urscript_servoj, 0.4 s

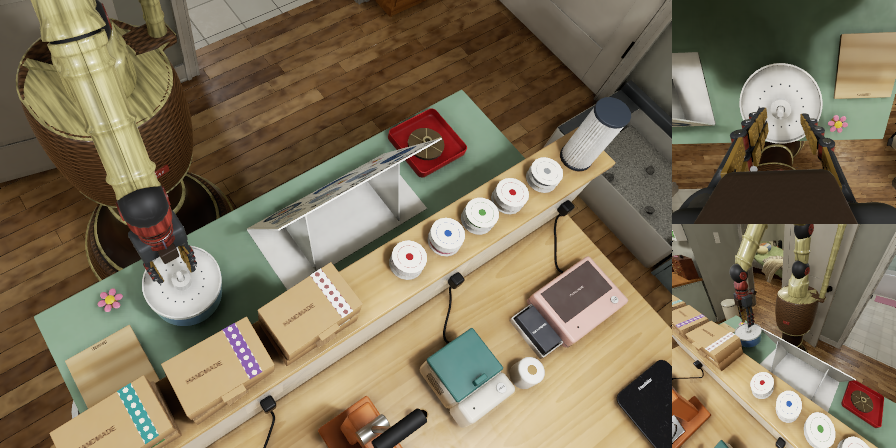R joints 16 6 36 102 0 35 -10, 505 -133 950, 2 0 -100, -11 -99 0, 54. Torso joints 245. Base. Camera 1018 -250 2114, -29 35 -89, 65 75 8
servoj([0.2782, 0.1087, 0.6228, 1.7733, 0.0084, 0.6165, -0.1768])
rq_move(151)
set_torso([0.245])
set_base([0.000, 0.000, 0.0000])

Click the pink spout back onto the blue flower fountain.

servoj([0.4526, 0.0680, 0.6111, 1.8020, 0.0042, 0.6506, -0.5534])
rq_move(121)
set_base([0.000, 0.000, 0.0001])
